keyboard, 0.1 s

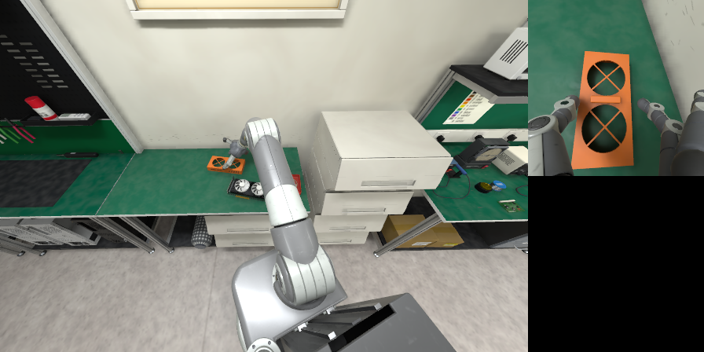R -229 803 814, -58 79 18, 19 -9 98, 101, tips 0 -75 176, 30 125 157, 0 49 181, -30 124 157. Camera 1692, 0 77 64, 100 0 0

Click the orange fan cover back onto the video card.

> w6 z24 middle 0 2 0
